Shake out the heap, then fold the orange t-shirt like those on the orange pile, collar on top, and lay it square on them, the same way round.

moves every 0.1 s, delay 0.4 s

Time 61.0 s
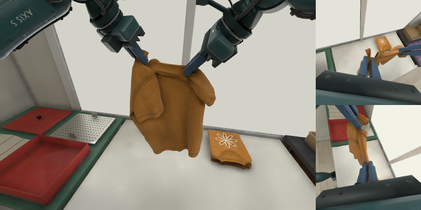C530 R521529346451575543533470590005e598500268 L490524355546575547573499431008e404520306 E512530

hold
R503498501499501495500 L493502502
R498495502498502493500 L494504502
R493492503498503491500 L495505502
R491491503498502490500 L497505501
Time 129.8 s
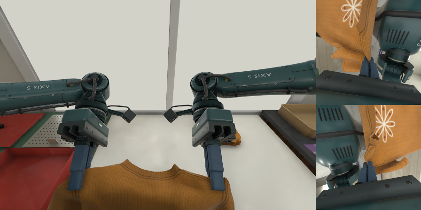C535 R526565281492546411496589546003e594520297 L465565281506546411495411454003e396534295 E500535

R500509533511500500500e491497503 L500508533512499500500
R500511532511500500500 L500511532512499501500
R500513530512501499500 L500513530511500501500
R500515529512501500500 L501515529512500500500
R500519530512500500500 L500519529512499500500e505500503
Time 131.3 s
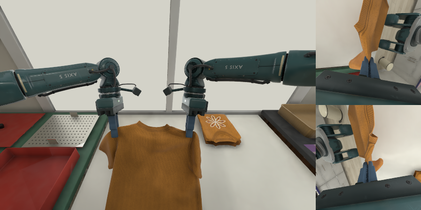C535 R527591332491591459499541591003e582523303 L465591333508591458498458409003e409536302 E500535

R500529530511501500500 L500529529511499500500
R500528529511500500500 L500528529511500500500
R500525527510500500500 L500526527510500500500
R500523526510501500500 L500524526510499500500
R500520525510501500500 L500520525510499500500
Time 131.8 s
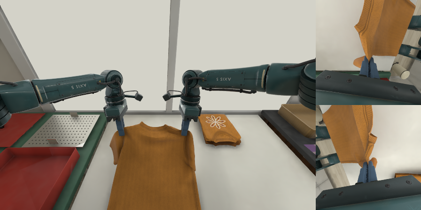C535 R527606348491597479500522598003e577530306 L465606349509597478499478402003e413542304 E500535

R500518524509500500500 L500517524509500500500
R500517524509500500500 L501516524509500500500
R499516524509501500500 L500516524509499500500
R500515523509501500500 L500515523509499500500
R500514522508500500500 L500514522508500500500
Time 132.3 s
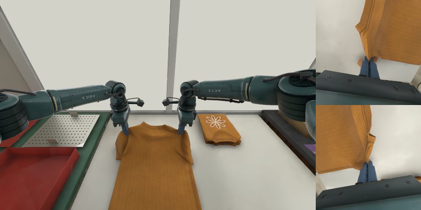C535 R527619363492600496501504600003e572538308 L465619363508600497499497400003e418548306 E500535

R500512521508500501500 L501512521507500500500
R499511519507500501500 L500512519507499500500
R500511517506501500500 L500511517507499499500
R500509514506501500500 L500509515506500500500
R500505508 L501505508
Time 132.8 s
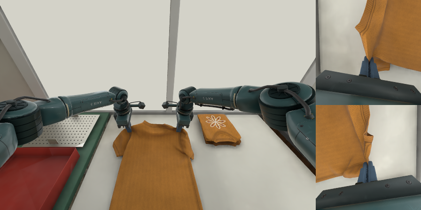C535 R527628375492599512501488599003e567545309 L465628376508599512499512401003e424553307 E500535

L500501502501500500500
hold
hold
hold
hold
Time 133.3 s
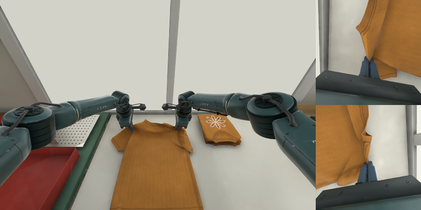C535 R527632382491597521502479598003e564549309 L465632383508598520500520402003e427556308 E500535

hold
hold
hold
hold
hold
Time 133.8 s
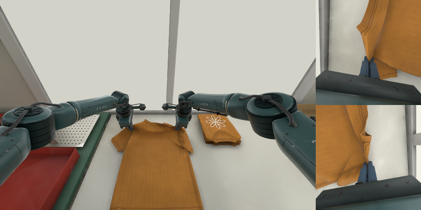C535 R527632382491597521502479598003e564549309 L465632383509598520500520402003e427556308 E500535

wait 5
R500501501
R500504501501500500500 L500504501501500500500
R500509501 L500509502
R501512502501500500500 L499512502501500500500
R501513503502500500500 L499513502502500500500
R501513502 L499514503
R501514502 L499514502501500500500
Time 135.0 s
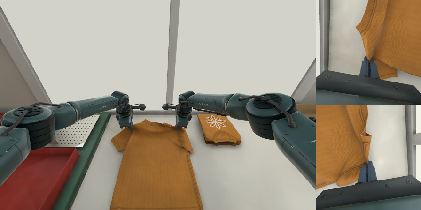C535 R527633383491597521502479598003e563550309 L465633383509597521500521402003e428557308 E500535

R501512503501500500500 L499512502501500500500
R501510502502500500500 L499510502502500500500
R501506501
L500502500
hold
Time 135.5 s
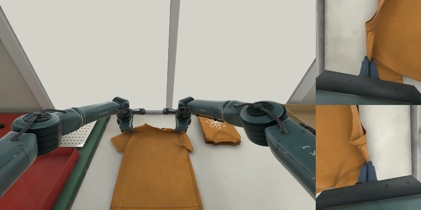C535 R528640384491597523502477597003e561556308 L465640384509597523500523403003e431562307 E500535

hold
hold
hold
hold
R500501500499500500523 L500500501500500500523
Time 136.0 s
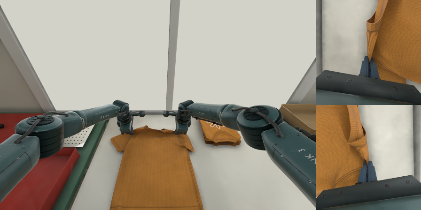C535 R528642384491596525502475597003e561557308 L464642384509597524500525403003e431562307 E500535

hold
R499500500500500500500
hold
hold
hold
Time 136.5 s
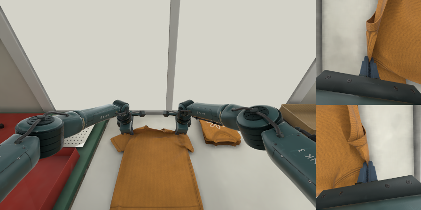C535 R528643384491597524502476597012e560558308 L464642385509597524500524403009e431563307 E500535

hold
hold
hold
hold
hold
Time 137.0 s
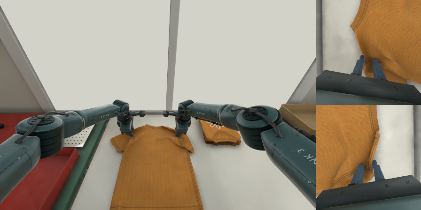C535 R528642384491597524502476597026e560557308 L464642385509597524500524403025e431562307 E500535

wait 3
R501498505502500500500 L499498504502500500500
R501495509504500500500 L499495509503500500500
R501492510505500500500 L499492510504500500500
R501490508505501500503 L499490507505499500503
R503486504504502501500 L497486503505498499500
R504481500504503502506 L496481500504497497506
R506476497503505504500 L494476498503495496500e476481498
R506472496502507506506 L494473497502493495506
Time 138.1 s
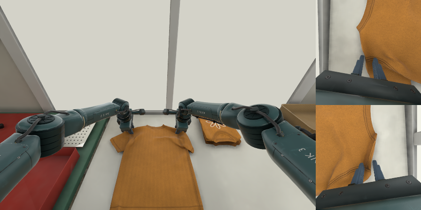C535 R529639388492595530502470595028e561555309 L464639388509595530501530405028e430561307 E500535

R507471496501509506500 L494472496501492494500
R506472495500509506503 L494472495501491494503
R505473494499509506500 L494473493500491494500
R505474491499509507504 L496474491498490493504
R504475488498510507500 L496475488497489493500
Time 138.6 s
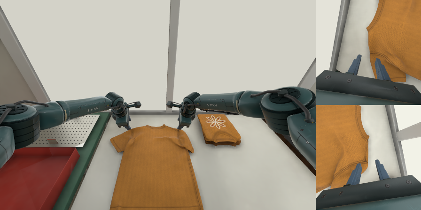C535 R532626387488592537515465592041e573542308 L461626387513592536514535407041e418552306 E500535

R504474485497511507503 L496475485497489493503
R504474481497512508500e522483490 L496474482498488492500
R504475479497513508503e524484487 L496475479498487492503
R503475478497513508500 L497475478497487492500
R503475478497513508500 L497476478496487492500
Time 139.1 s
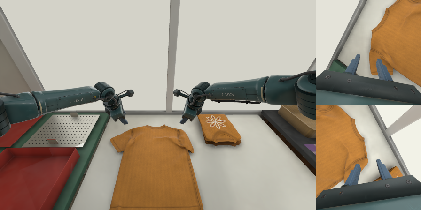C535 R534611381483591537537470588051e583531304 L458612382517591537536529411051e406544301 E500535

R504476477496513508500 L496477477496487492500
R503478477496513508505 L497478477497487492505
R503480479496512507500 L497479479497488493500
R503481481497511507500 L497481481496489493500
R502482483497509506500 L498482483497491494500e489490488
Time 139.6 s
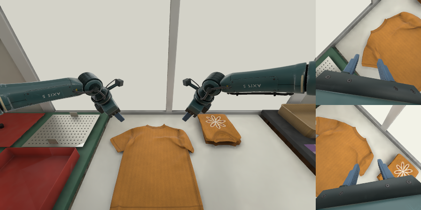C535 R536597369479590538561482577054e595521296 L456598370522590537560517422054e395537294 E500535

R502485486497507505500 L498485486498493495500
R501491492498505503500 L499491492498496497500
hold
hold
hold
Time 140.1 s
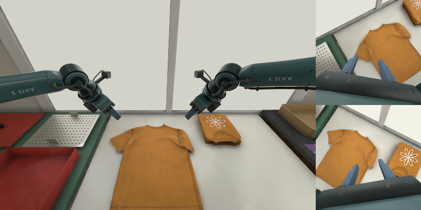C535 R537587359475589537577495564059e603515289 L455587360526589538576506435059e387533287 E500535

R491504492499501500500 L498505501498496500500
R481508484497503500497 L497509502496491499497
R475511479495505500500 L496511503494489498500
R472512476495506500497e479490510 L496511503493488498496
R469512473494506500500 L496512503493486498500
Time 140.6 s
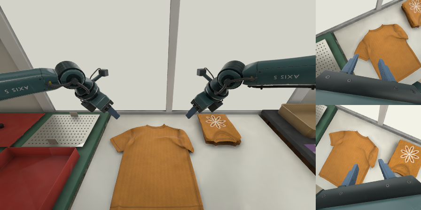C535 R536587357475590537578496562059e602514289 L455587359525590536578503438059e387533287 E500535

R467513472494506499497 L495514503493485498500
R465514470494507499500 L495515503492484499500
R464515470494507500500 L494515504492484499495
R464515469493507500500 L494515504493483499500
R464515469493508499495e461498511 L495516504493483499500
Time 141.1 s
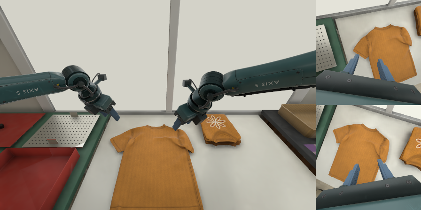C535 R520594344479593531585501553050e591510295 L452594361520593530591493459054e390535290 E500535

R464516470494508499500e459499510 L494516504493483500500
R465516471494508499500e460504509 L494517504493483500495
R467517473494508499500e462507508 L495517504493483500500
R469517475494507499497 L496518503494483500500
R471516477495507499500 L496517503495484501500
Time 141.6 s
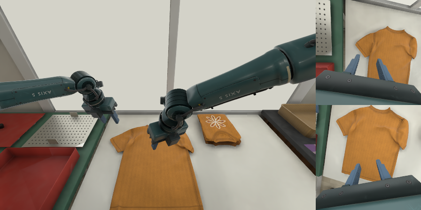C535 R500602328485596523591505540045e570509301 L449603363514597522599488491049e395537294 E500535

R474517480495507499500 L497517503495486501500
R477518483496506498500 L497517503495487501500
R478519484496506498500 L497518503495488501497
R478520485496506499500 L498518502496490501500
R479521486496506499497e478523502 L499519502497491501500
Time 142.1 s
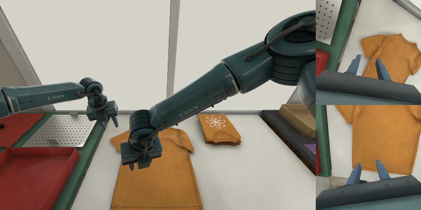C535 R483611315489598515596507526042e551515305 L447612365507599514597489523044e400541298 E500535

R481522486496506498500e483533504 L499521502497491501500
R481522487496506498500e487539504 L498521502497492501500
R482522489496506498500e486536501 L499521502497492501500
R483521490497506498500e488535499 L499521502497492501500
R484520490497506498500 L500521501497493501500
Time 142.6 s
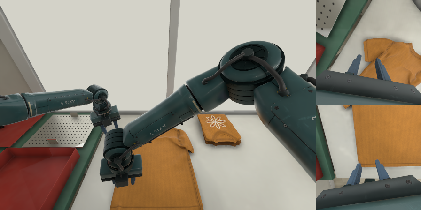C535 R471623306494600508599505514039e538527306 L446623366504600507591494542041e406546301 E500535

R485519490497505499500e490533496 L500519501497494501500
R487517491498504499500e491532495 L499516502498495501500
R489514493498504499500e491527494 L499514501498495501500
R494508496e494516496 L499508501
R498503498500501500500 L500503500
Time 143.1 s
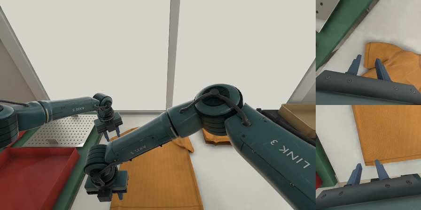C535 R462634301499600502600501503039e530546305 L445634367501600502584498554041e412552304 E500535

hold
hold
R500503501 L499504500
R500507501e501510499 L498508499
R500510501e501515498 L497510498
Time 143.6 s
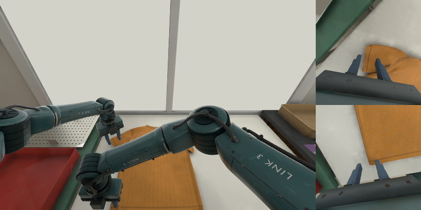C535 R459638298500600500600500499039e528554303 L445638367500600500581500558041e415555304 E500535

R500511501e502514498 L496511498
R499511501e498511497 L496511498
R499509500 L497509498
R500505500 L499505499
hold
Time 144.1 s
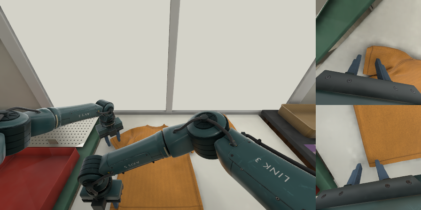C535 R459642299500600500600500499039e529558303 L444642366500600500581500558041e415557304 E500535

R500502500
hold
R500502500500500500493 L500503499500500501493
R501502500 L501503500
R503502500500500500490 L502503501499500500489
R503502500 L502502501
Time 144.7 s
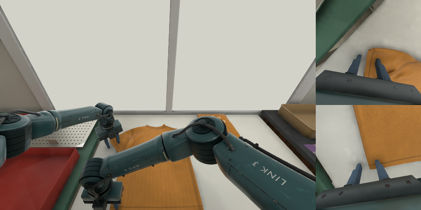C535 R459644299500600500600500499039e528560302 L443644366501600500581499558041e415558304 E500535

R503501500500500500494 L502502501499500501493
R504501500 L503502502
R504502500500500501495 L502502502500500500495
R504501500 L503503501
R503501500499500500494 L503503501499500500494
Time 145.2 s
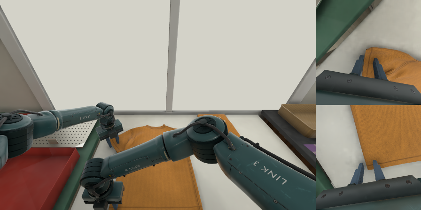C535 R460644299500600500600500499021e529560303 L444644367500600500581499558022e416558304 E500535

R503502501 L503502502
R503501501500500500497 L503502501500500500496
R504501500 L503503501500500500500
R503502500 L503503501
L503502501
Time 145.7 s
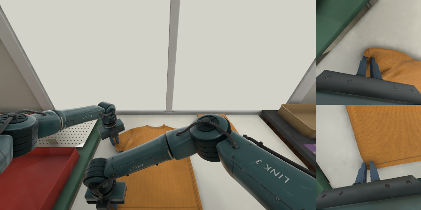C535 R462644299500600500600500499011e531560303 L445644368500600500581500558011e418559305 E500535

hold
hold
R501501500500500500495 L501503500500500500495
hold
R501502501
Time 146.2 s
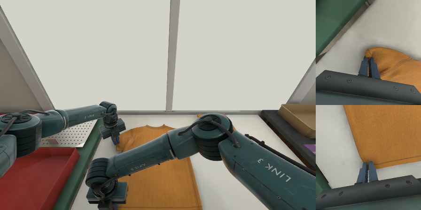C535 R463644299500600500600500500006e532559304 L447644369500600500581500558006e419559305 E500535

hold
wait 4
R500498501500500499510
R500495500
R499493500500500499500
R498494500500500499513
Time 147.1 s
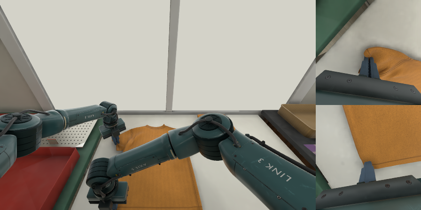C535 R463644299500600500600500500000e532559304 L447644369500600501581499558003e420559305 E500535

R497497501500500498500
R497499501500500497521
R496500501500500497500
R496501501500500497516
R496502501
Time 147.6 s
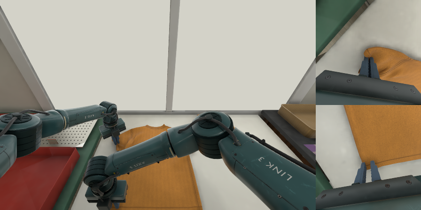C535 R463642299502600500600498500023e530558304 L447644369500600501581500558003e420559305 E500535

R497502501500500499500
R498502501
R499503501e499508498
R500504501e501512498
R500504500e502508499
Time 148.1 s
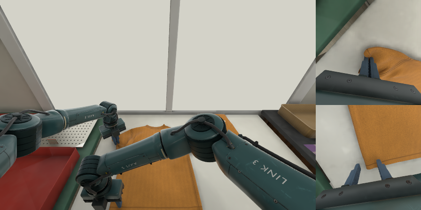C535 R461642299506600500600494499048e526559302 L447644369500600501581499558003e420559305 E500535

R500504500e500506499
R500504500
hold
hold
hold
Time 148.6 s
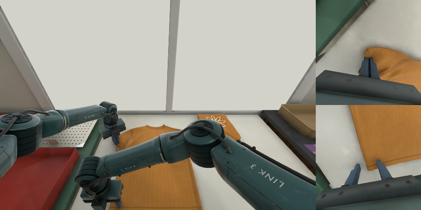C535 R460643299507600500600493499048e527562301 L447644369500600501581499558003e419559305 E500535

R501501500500500499494
R502501500500500499488
R502502500
R503501501500500499493
R504501501
R503502501500500499494
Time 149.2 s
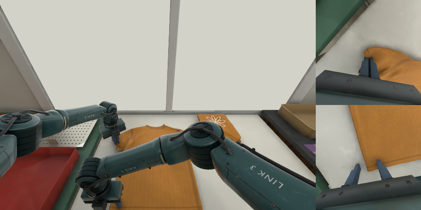C535 R460644299507600500600493500041e527563301 L447644369500600501581499558003e420559305 E500535

R503502500
R503501500500500498494
R503502500
R502502500500500499493
R503502500
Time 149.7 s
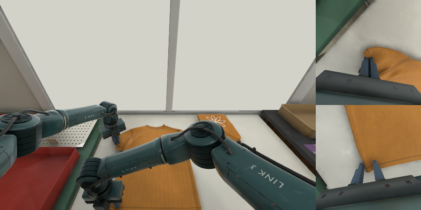C535 R462644299508600500600492500024e527563301 L447644369500600501581499558003e420559305 E500535

R503502501500500499496
R503502501
R503502500
R503502500500500499500
hold
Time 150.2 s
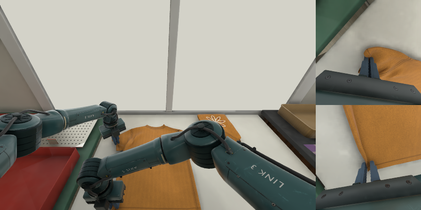C535 R463644299510599500599490499008e527562301 L447644369500600501581499558003e420559305 E500535

R501502501
hold
hold
R501502501500500499495
R501501501500500500500 L501500499500501501500
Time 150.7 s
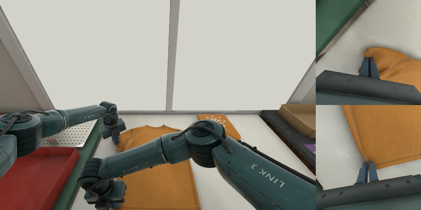C535 R464644299512599500599488500006e528562301 L447644369500600501581499558003e420559305 E500535

R500499500500500502500 L501495499501504501500
R500497500500501503500 L501490500502506501500
R501495500500501503500 L502487500502506501500
R501493500500500504500 L504485500502507502500
R502493500500499505500 L506484500503508502500
R503493500500500505500 L508483500503508502500
R504493500500500504500 L510483500503509503500
